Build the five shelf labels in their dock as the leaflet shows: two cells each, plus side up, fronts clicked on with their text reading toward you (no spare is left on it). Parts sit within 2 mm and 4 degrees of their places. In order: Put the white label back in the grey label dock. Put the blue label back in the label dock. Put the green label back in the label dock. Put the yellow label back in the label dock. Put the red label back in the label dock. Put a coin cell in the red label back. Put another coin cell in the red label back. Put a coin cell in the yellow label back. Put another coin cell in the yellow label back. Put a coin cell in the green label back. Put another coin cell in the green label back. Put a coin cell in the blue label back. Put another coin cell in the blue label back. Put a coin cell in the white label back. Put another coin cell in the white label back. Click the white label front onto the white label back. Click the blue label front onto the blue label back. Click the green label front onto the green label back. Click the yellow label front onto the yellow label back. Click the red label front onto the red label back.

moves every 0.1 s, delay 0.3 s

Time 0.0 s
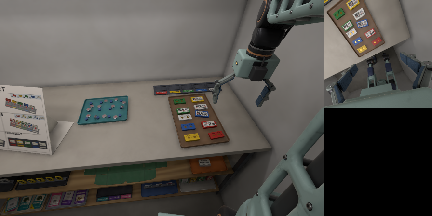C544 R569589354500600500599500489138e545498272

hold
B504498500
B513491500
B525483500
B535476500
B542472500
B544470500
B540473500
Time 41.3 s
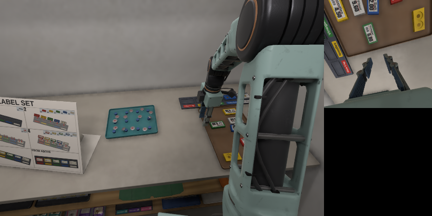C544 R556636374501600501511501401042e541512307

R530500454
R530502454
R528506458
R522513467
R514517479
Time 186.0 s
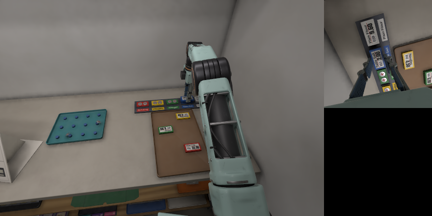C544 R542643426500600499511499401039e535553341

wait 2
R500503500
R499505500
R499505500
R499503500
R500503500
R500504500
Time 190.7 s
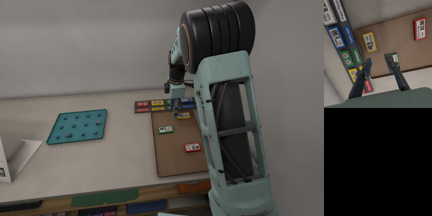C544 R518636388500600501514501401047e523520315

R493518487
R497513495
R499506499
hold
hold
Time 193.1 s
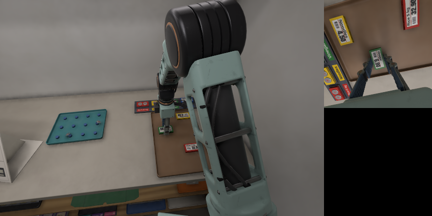C544 R508649374500600500515500401039e517518311

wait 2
R500488500500497500500
R501477502500492500500
R502474508500480501500
R503478516500469500500
R505484521500464500500
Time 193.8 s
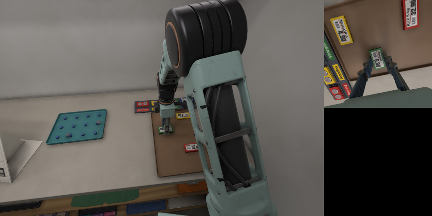C544 R508647373500600500517500402039e518517310

R505490522500463500500
R505495522500462500500
R504497522500462500500
R504499521500462500500
R505500520501462500500
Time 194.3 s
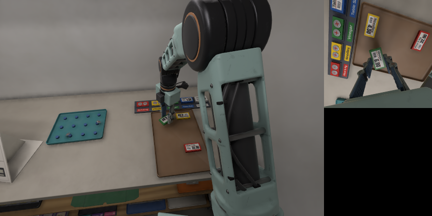C544 R510637382500600500567500426039e524516311

R504500519501461500500
R504500519500462500500
R504500519500462500500
R504500519500462500500
R504500519501462500500
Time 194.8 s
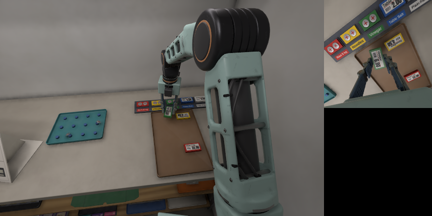C544 R513636393500600500599500489039e530522319

R504500519501462500500
R504500520500463500500
R504500521500462500500
R505501522500462500500
R505501522501462500500
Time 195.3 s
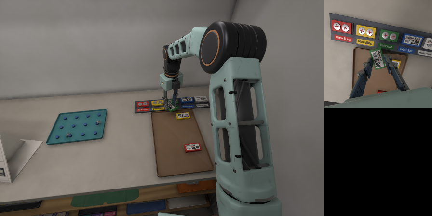C544 R515636404500600500581500558039e536529327

R505503525501462500500
R505505526500463500500
R505511523500471500500
R504515517501480500500
R502513509501490500500
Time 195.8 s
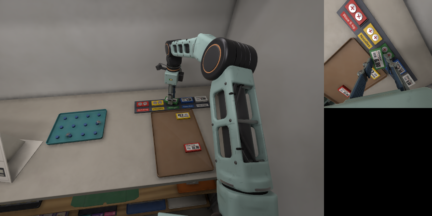C544 R518636416500600500522500598039e540541335

R500509503501497500500
R500504501
R500501500500500500500
hold
hold
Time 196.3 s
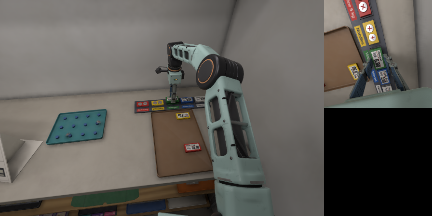C544 R520642424500600500489500599039e540552341

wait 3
R501503500
R501505500
R501506500
R501505500
R500504500
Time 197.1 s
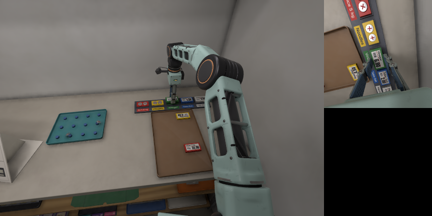C544 R520643424500600500489500599039e540552341

R500504500
R500505500
R500506500
R500509500
R500513500499499500500
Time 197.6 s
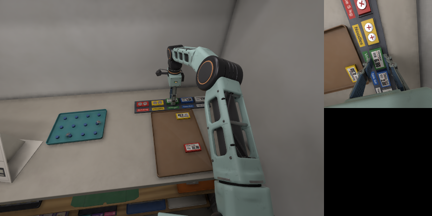C544 R520646424500600500489500599039e541554342

R500516500
R500518500
R500519500
hold
R500520499499500500500
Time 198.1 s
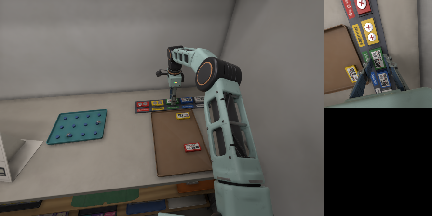C544 R520646425500600500489500599039e540555343

R500519499
R500515499
R500510499
R500506499
R500503499
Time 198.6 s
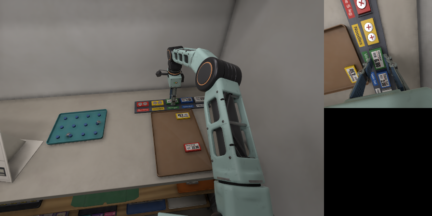C544 R520646425500600501489499599039e540555343

R500502499
R500501499
hold
hold
hold
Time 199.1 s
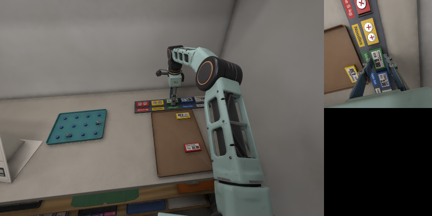C544 R520646424500600500489500599039e541554342

hold
hold
R500501500500500500510
R500501500500500500508
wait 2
R500494500
R500485499
R504478492
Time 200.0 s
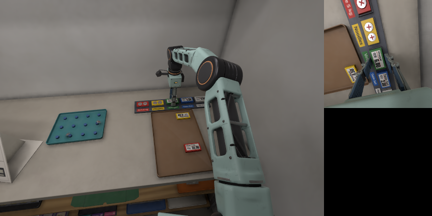C544 R520646424500600500489500599047e541554342

R511477479e517468484
R517482468
R520490460500499500500
R520499458
R519506460499499500500
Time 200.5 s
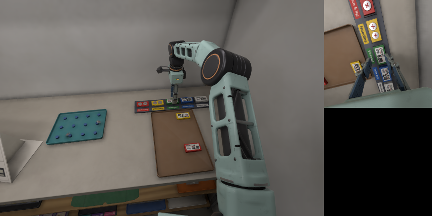C544 R522638420500600500489500599047e544545337

R515512469
R509517482
R503517492
R501511497
R500504500
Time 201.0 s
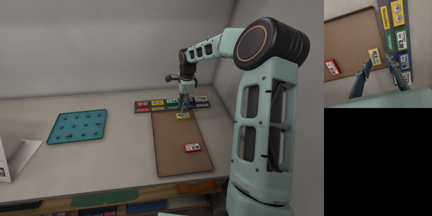C544 R532638399500600501488499599047e553527324

hold
R500501500
hold
hold
hold
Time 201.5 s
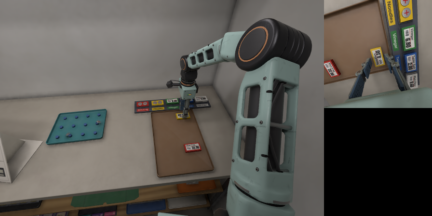C544 R533643397500600500488500599047e554528325

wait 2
R501505500
R501510500
R501511500
R501508500
R500506500
R500505500
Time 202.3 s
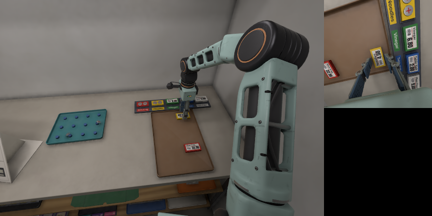C544 R533646397500600500488500599047e554529325

R500503500
R500502500
R500501500500500500483
hold
hold
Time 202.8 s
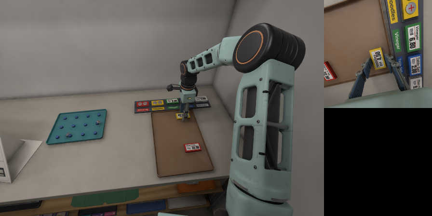C544 R533649397500600500488500599047e554531327

hold
hold
hold
hold
hold
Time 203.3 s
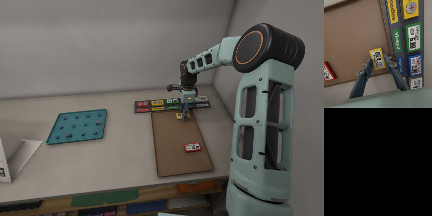C544 R533649397500600500488500599039e554531327

R500489500500503500500
R499478501500509500500
R494475504500521500500
R489479507500532500500
R486485509500537500500
R485489510500538500500
R485493511500538500500
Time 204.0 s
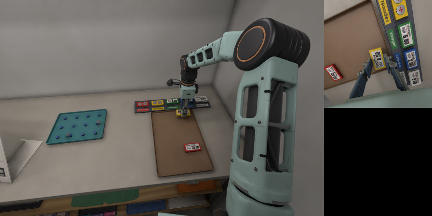C544 R532642398500600500504500600039e552528324

R485496511500538500500
R485498510501539500500
R485499509501539500500
R486499510501539500500
R486500510500538500500
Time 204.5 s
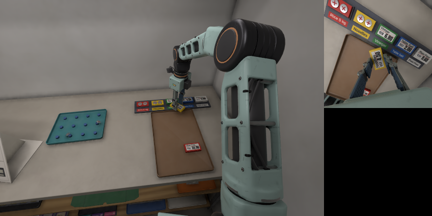C544 R524636403500600500569500572039e542528326

R486500509500539501500
R486500509500539500500
R486500510501538500500
R486500510501539500500
R486500509500539500500
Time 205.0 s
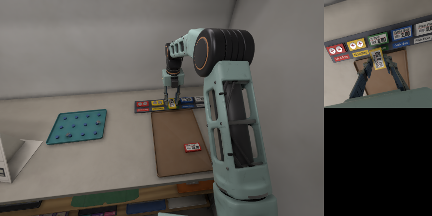C544 R517636409500600500600500506039e532532329

R485500510500539500500
R485502511500538500500
R484502511500538500500
R482503513500539500500
R481505513501537500500
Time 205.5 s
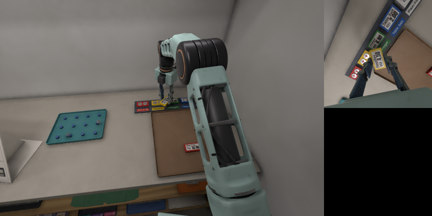C544 R509636414501600500578499437039e523538332

R484511511501530500500
R488515508500521500500
R494514505500511500500
R498509502
R500503500
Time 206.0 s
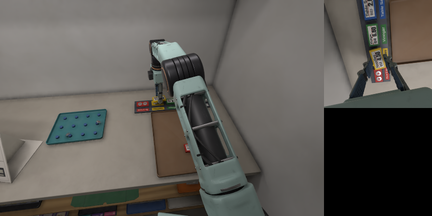C544 R500638420501600499521499402039e515550336

hold
R500500500500500500500
hold
hold
hold
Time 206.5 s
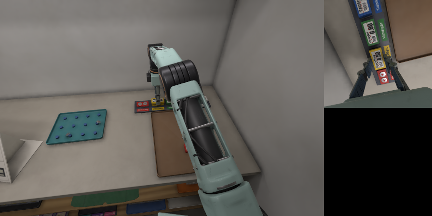C544 R498643422501600499511499401039e514554338

hold
R499502500
R499504501501500501500
R499505501
R500504500
R500504500
R500503500
R500504500
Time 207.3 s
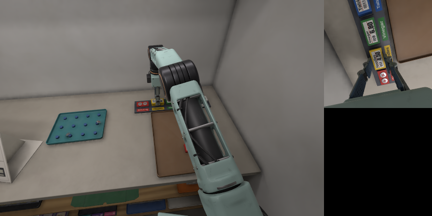C544 R498644422500600500511500401039e514554338

R500506500
R500509500
R500513500
R500516500
R500518500
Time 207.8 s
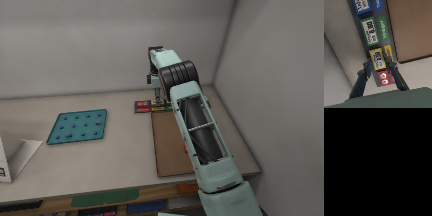C544 R498646422500600500511500401039e514555338

R500519500
hold
R500520500
R500519500
R500515500
R500510500
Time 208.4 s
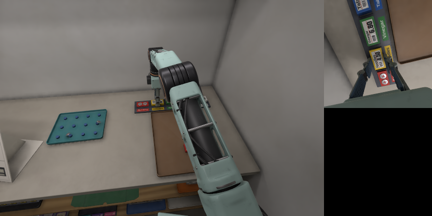C544 R497646423500600501511501401039e513555339

R500506500
R500503500
R500501500
hold
R500500500
hold
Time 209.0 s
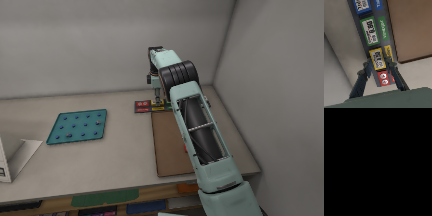C544 R498646422500600500511500401039e514555338

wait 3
R500501500500500500510
R500501500500500500508
hold
R500500500
R501493499
R501483498
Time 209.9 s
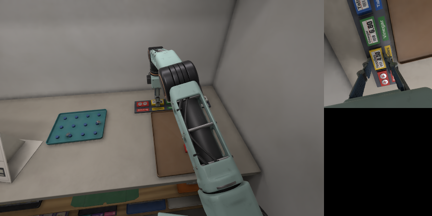C544 R498646422500600500511500401046e514555338

R506476489
R515478474
R522484462
R526492455
R527497454
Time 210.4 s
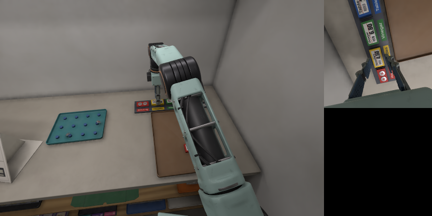C544 R499640420500600500511500401047e514549335

R527500454
R526500454
R526500453
R526500454
R526501454
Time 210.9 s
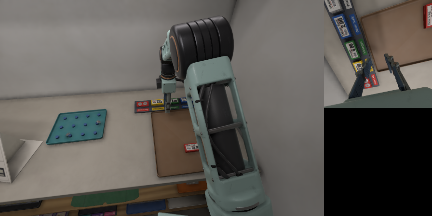C544 R512636397500600501511501401047e520524319

R527501454499499500500
R527500454
R527501455
R526504455
R522509461
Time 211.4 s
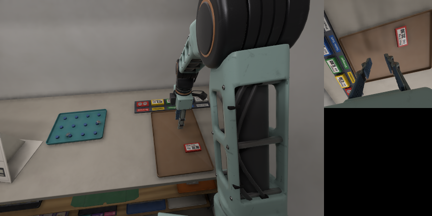C544 R526636371499600501512501401047e527510302

R516516472
R509518485
R503514494
R500507498
hold
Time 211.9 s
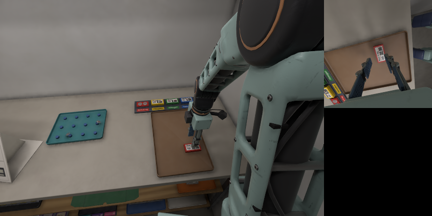C544 R538640350499600501512501401047e533504291

hold
hold
hold
hold
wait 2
R499505501
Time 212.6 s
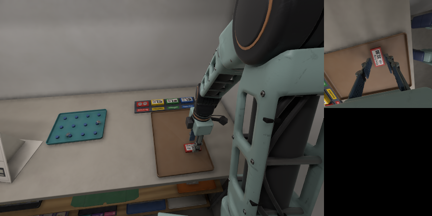C544 R539644348500600500512500401047e533505293

R498510501
R499511500
R500509500
R500506500
R500504500
R500502500
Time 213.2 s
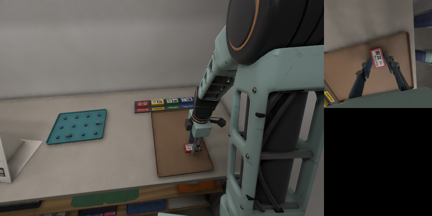C544 R539647348500600500512500401047e533506296

R500501500
R500501500
R500501500500500500483
R500500500
hold
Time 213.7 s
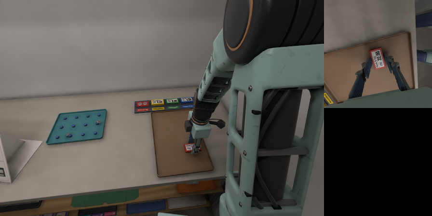C544 R539649348500600500512500401047e533507298

hold
hold
hold
hold
hold
